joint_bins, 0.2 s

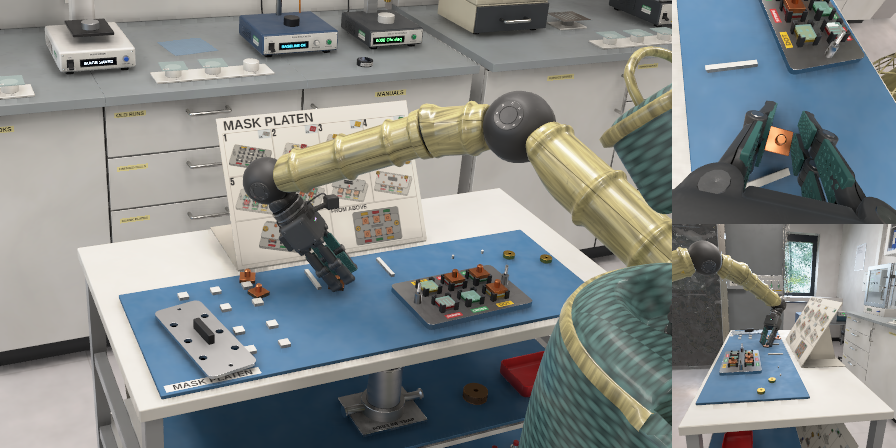R joints 112 -5 41 61 -48 -102 -10, 808 13 39, -38 -52 -77, -81 59 0, 29. Torso joints 573. Camera -551 823 963, 77 -45 -46, -48 -88 6

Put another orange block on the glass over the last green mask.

135 133 131 138 125 128 127 46 128
